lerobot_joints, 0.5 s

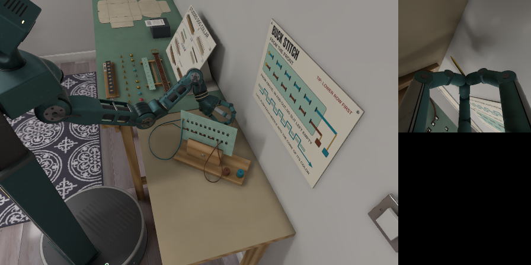R joints 25 52 73 -38 -111 28, 560 -424 86, 12 -95 -30, 35 -24 91, 1, tips 0 -7 137, 9 5 137, -8 4 137. Torso joints 444. Base. Camera -194 -753 889, 56 37 -74, 59 -81 4
{"j1.pos": 25.0, "j2.pos": 52.0, "j3.pos": 73.1, "j4.pos": -38.0, "j5.pos": -111.3, "j6.pos": 28.2, "grip.pos": 1, "thumb_x.pos": 0.0, "thumb_y.pos": -7.5, "thumb_z.pos": 136.8, "index_x.pos": 9.2, "index_y.pos": 5.3, "index_z.pos": 136.9, "middle_x.pos": -7.6, "middle_y.pos": 4.4, "middle_z.pos": 137.1, "t1.pos": 444.4, "forward.pos": 0.0, "left.pos": 0.0, "turn_left.pos": 0.0}

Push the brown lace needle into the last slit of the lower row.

{"j1.pos": 25.0, "j2.pos": 52.9, "j3.pos": 70.7, "j4.pos": -56.7, "j5.pos": -112.1, "j6.pos": -9.5, "grip.pos": 0, "thumb_x.pos": 0.0, "thumb_y.pos": -4.3, "thumb_z.pos": 133.7, "index_x.pos": 3.2, "index_y.pos": 1.3, "index_z.pos": 132.9, "middle_x.pos": -2.6, "middle_y.pos": 1.4, "middle_z.pos": 133.0, "t1.pos": 444.4, "forward.pos": 0.0, "left.pos": 0.0, "turn_left.pos": 0.0}
